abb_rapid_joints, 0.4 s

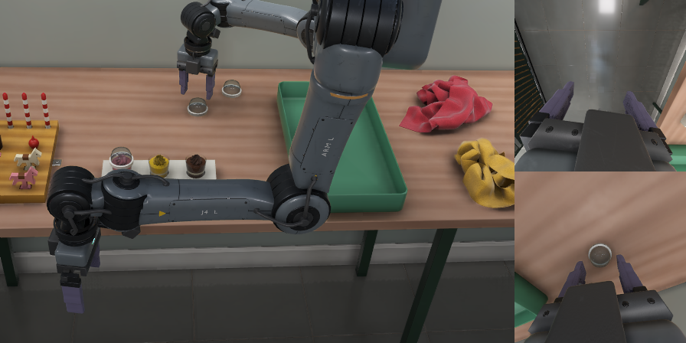R joints -2 11 30 82 -68 -78 -43, 352 -425 67, 0 0 -100, 99 -17 0, 59. L joints 3 0 14 97 -4 -100 -10, 438 335 160, 0 0 -100, 0 -100 0, 94. Torso joints 692. Base. Camera 135 1137 1132, 2 -76 -64, -99 -8 7
T_ROB_R: MoveAbsJ [-2.3,10.8,29.8,82.1,-68.0,-78.4,-42.6], vmax, fine, tool0;
T_ROB_R: g_MoveTo 59.3;
T_ROB_L: MoveAbsJ [2.8,0.0,14.0,97.3,-3.9,-100.0,-10.1], vmax, fine, tool0;
T_ROB_L: g_MoveTo 94.0;
Set_torso [691.6];
Set_base [0.0,0.0,0.0];

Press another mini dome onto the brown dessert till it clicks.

T_ROB_R: MoveAbsJ [-2.9,12.0,28.5,81.4,-66.3,-76.7,-43.2], vmax, fine, tool0;
Set_base [0.0,0.1,0.0];
